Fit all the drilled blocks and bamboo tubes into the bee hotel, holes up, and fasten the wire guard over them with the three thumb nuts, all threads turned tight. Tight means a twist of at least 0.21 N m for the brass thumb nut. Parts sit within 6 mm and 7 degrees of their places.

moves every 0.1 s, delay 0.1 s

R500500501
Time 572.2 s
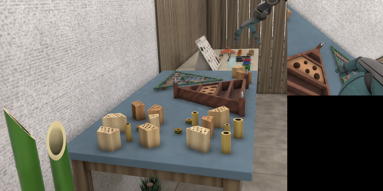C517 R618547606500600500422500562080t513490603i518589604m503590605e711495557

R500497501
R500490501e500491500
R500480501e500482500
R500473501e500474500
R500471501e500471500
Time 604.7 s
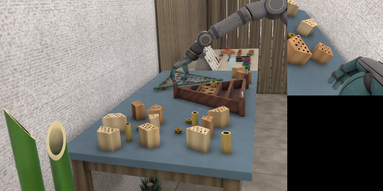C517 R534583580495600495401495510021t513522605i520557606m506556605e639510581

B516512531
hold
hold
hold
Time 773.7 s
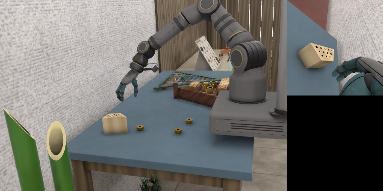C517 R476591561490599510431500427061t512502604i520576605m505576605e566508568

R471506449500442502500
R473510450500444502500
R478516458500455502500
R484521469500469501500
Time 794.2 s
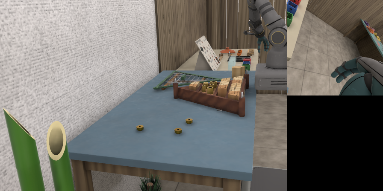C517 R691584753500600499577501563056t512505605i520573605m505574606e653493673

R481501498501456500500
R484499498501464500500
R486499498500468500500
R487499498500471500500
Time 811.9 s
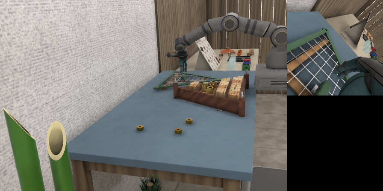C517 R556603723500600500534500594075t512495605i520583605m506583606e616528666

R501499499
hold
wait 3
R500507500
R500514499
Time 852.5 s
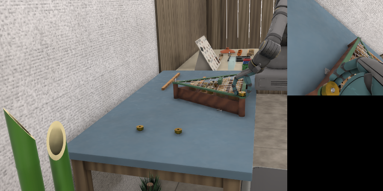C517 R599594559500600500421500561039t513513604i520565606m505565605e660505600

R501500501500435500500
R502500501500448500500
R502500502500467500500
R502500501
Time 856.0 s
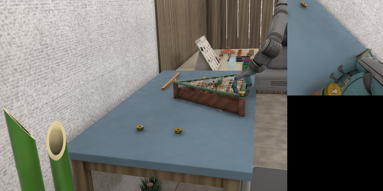C517 R599594558500600499421500561018t505523603i522550605m506558606e660505600

R502499504501519499500
R502499504500516499500
R502499504500514499500t517528488m498480491
R502499504500514500500
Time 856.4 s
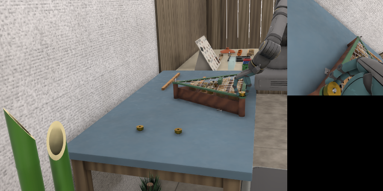C517 R599594558500600500436500577017t504524603i523550605m507558606e658509597

R500499501500498500500t519528488i494486494
hold
R501499502t520529487
R501499502
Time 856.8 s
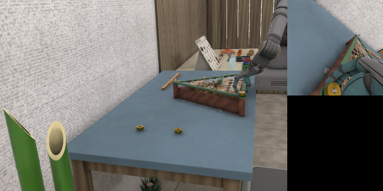C517 R599594558500600500435500576018t506523603i522551605m506558606e658509597

hold
Rt512522493i496489496m499485494
Rt504506499i499497499m499495499
R501498502t500499500i500501500m500501500
R501497502t500499500m500501500
R501495502t501498500i499502500m500501500
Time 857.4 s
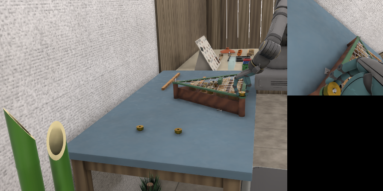C517 R599594558500600500434500575021t506522604i523552605m506559606e658509597

R500488502500500500500t501498500i499502500m500502500
R501480503500497500500t502494500i499507499m500505499
R503471505500487500500t504492500i500511499m500507499
R506467508500477500500t504494500i497511499m500504499
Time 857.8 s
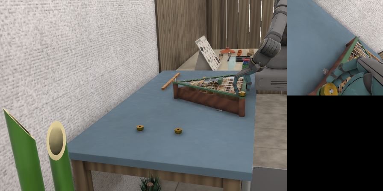C517 R599592558500600500434500575027t507519604i523556605m506562606e658508598

R509473513500474499500t504497501i498505501m499500500
R511483514500476499500
R509492512500484499500
Ri499499500
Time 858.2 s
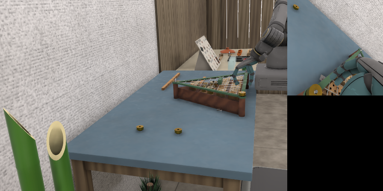C517 R602583561500600500419500558039t512513604i521566606m505565605e662499606

hold
hold
hold
hold
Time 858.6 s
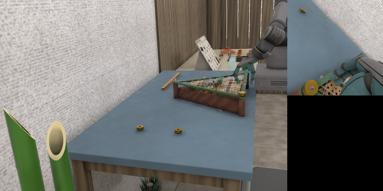C517 R603583562501600500414501552038t512513605i520565606m505565606e663496609

B500503500
B500509500
B500519500
B500530501
B500540501
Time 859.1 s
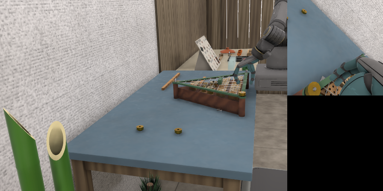C517 R602582558501600500414501552038t512514605i520565606m505565606e661496603

B500548501
B501555501
B501562501
B501567501
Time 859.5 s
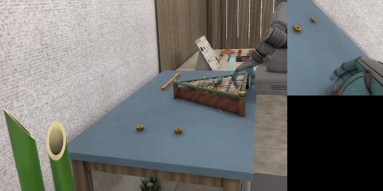C517 R596583542501600500414501551038t512514605i520565606m505565606e656496589

B500571501
B500573502
B500574502
B500574502
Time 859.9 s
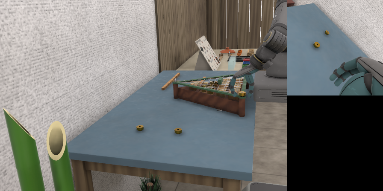C517 R586583515501600500414501551038t512514605i520565606m505565606e646496562

B500572501
B501568501
B501563501
B500557501
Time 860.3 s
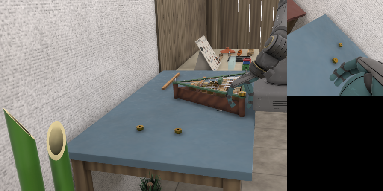C517 R576583487501600500414500551038t512514605i520565606m505565606e636496534

B500550501
B500542501
B501533501
B500523500
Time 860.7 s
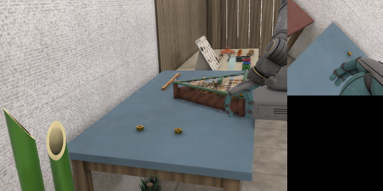C517 R569583467501600500414500550038t512514605i520565606m505565606e629496515

B500512500
hold
hold
hold
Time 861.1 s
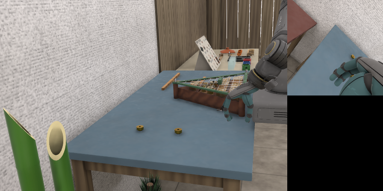C517 R567583461501600500414501550038t512514605i520565606m505565606e627496509

hold
R494501509t500499500i500501500m500502500
R488503521
R477505537500501500500
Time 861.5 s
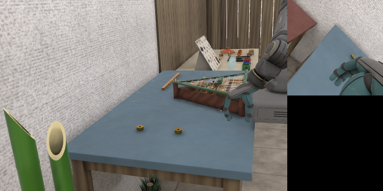C517 R567583461501600500414501550039t512513605i520565606m505565606e627496509

R468508551500502500500
R462510560
R459512566500502500500
R458513569500502500500
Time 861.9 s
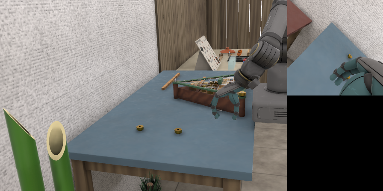C517 R557585477501600500414501552040t512513605i520565606m505566606e624493515

R458515570500503500500
R458517569
R458519569500502501500
R458523568500502501500
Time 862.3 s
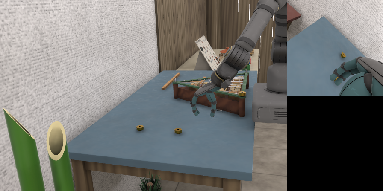C517 R546589495501600500416501553040t512513605i520566606m505566606e620493518

R460527566500502501500
R463535561500502500500
R468541553500502500500
R477543538
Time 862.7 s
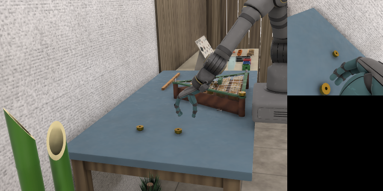C517 R534597515500600500417500555040t512513605i520566606m505566606e612496518

R486538524
R494526511
R498514505
hold
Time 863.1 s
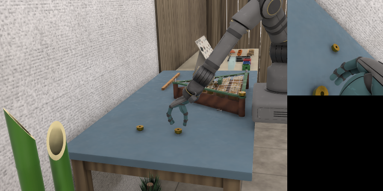C517 R528610524501600500417501556040t512513605i520566606m505566606e603504513

hold
R500500501
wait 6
R501505501
R501511501
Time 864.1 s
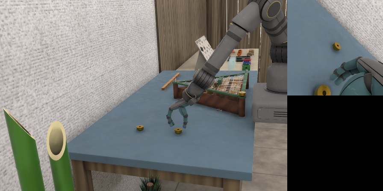C517 R528611524500600500417500556040t512513605i520566606m505566606e603505512

R501516501
R500517501500500501500
R500513501
hold
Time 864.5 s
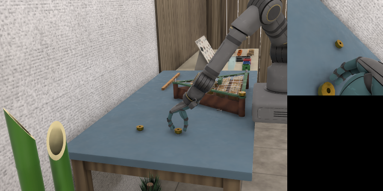C517 R528615524500600500417500556040t512513605i520566606m505566606e602508510

hold
hold
hold
Rt501503500i500497500m500497500
Rt501506500i500494500m500495500
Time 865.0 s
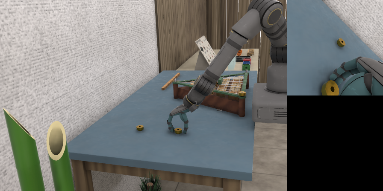C517 R528617524500600500417499556040t512513605i520566606m505566606e601510508

Rm500494500
Rt500505500i500494500m500495500
Rt500505500i500494500m500494500
Rt500504500i500494500m500494500
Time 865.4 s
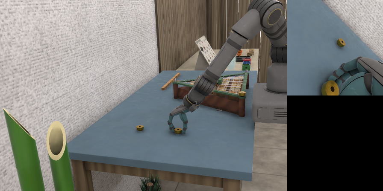C517 R528617524500600500417499556029t513518605i520560606m505561606e601510508

Rt500505500m500494500
Rt500500499i500500499m500497500
Rt501509498i499495499m500497499
Rt501517496i499491498m500494497
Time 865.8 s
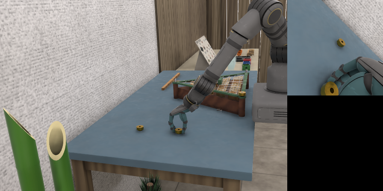C517 R528617524500600500417499556024t513519605i520556606m505556606e601510508

R500498502t502523493i499488497m500491496
R500488503
R500476507t502522493i498487496m500490496
R500462522499498500500
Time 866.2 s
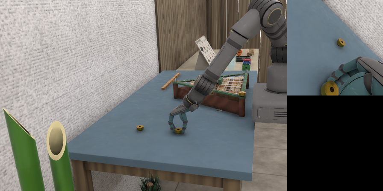C517 R528616525500600500417499556021t512522604i521556606m505555605e602509508

R501455540500496500500
R503457560500494500500
R505464574500492500500
R507473582500492499500
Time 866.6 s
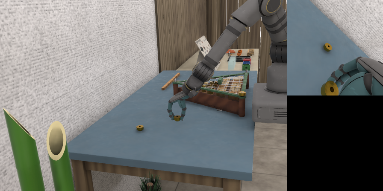C517 R528604534499600500416499553021t512522604i521555606m505555605e605500518

R509480586500491500500
R513485586500491500500
R516488584500491500500t504521493
R521490583500491500500
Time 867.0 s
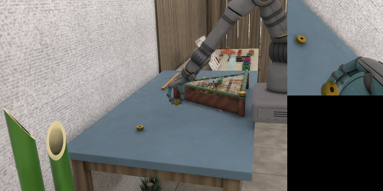C517 R530597559500600500411500545021t512522604i521555606m505555605e606493533

R525490583500491500500e513492556
R532490583500492500500
R539490581500492500500
R546492577500492499500
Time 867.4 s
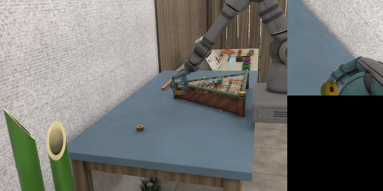C517 R537594584499600500407499536021t513522604i521556606m505555605e609490550

R551492574500491499500
R556492570500491500500
R560492566500492500500
R564492562500492500500
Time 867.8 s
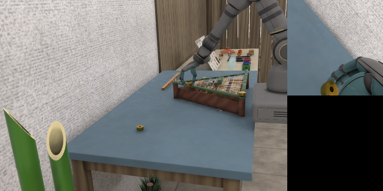C517 R552592607500600500404500528021t513522604i521556606m505555605e612490558

R567492558500492500500
R569492555500492499500
R571493552500493499500
R573493549500493499500
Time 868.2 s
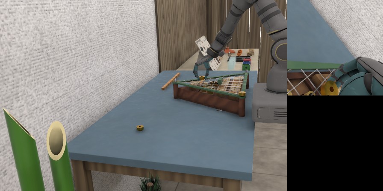C517 R571589625500600500402500519021t513522605i521556606m505555605e613492566

R575493547500493500500e510513536
R577493545500493500500
R577493543500493500500
R578493541500493500500
